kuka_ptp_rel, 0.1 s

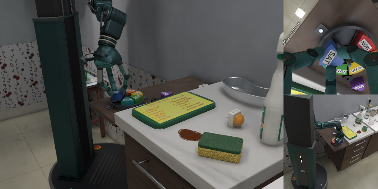R joints 61 1 88 -29 -69 -110, 223 -319 30, 16 2 -99, 54 83 10, 27, tips 0 -21 153, 18 10 153, -21 12 152. Torso joints 812. Base. Camera 510 -1242 391, -19 91 -37, 98 19 -4

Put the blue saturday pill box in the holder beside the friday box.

PTP_REL {A1 -0.11, A2 0.31, A3 -1.21, A4 -0.30, A5 0.43, A6 0.44}
GRIP(11.9)
